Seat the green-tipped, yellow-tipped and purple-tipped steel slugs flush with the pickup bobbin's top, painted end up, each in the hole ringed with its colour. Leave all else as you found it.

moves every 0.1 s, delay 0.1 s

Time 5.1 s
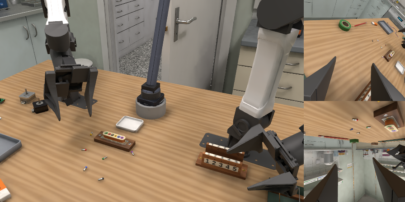C531 R454595382542538418586513550075 L542595336412546486469469590075

hold
R500499499501498503500
R501497497503494507460
R505498496506487514460
R513499495509477521460
R519501494511469525472
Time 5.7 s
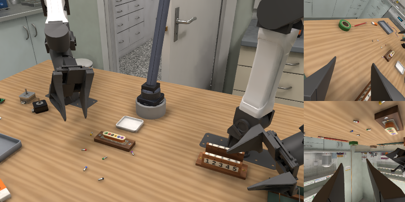C531 R454595381543543421583516554038 L542595336412546486469469590075

R521508495513463527500
R520516496515459527500
R518520496516456525500
R517522497516454521500
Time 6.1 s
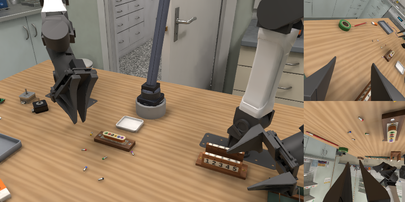C531 R459596375550561439560526575021 L541595336412546486469469590075

R518522497516451516500
R520523497516449510500
R521523498516448504500
R522524498515448497500
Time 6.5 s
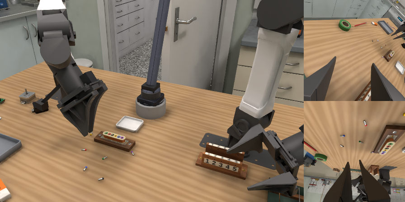C531 R464601371556577470522521595021 L542595336412546486469469590075

R522523500515449491500
R520522502514454486500
R517518505512461483500
R513513509510470482500
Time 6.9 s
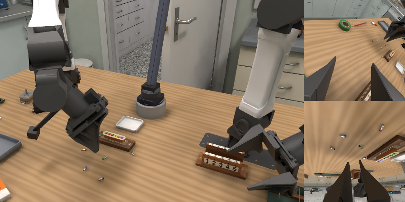C531 R469609366564577505481509598021 L541595336412546486469469590075

R509507511507478484500
R507502509505485487500
hold
hold
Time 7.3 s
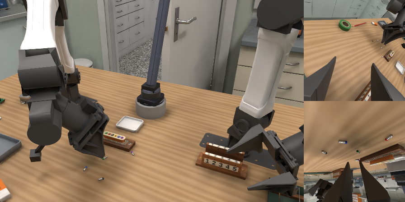C531 R471613368569569524462505592021 L542595336412546486469469590075

hold
hold
hold
R501501499
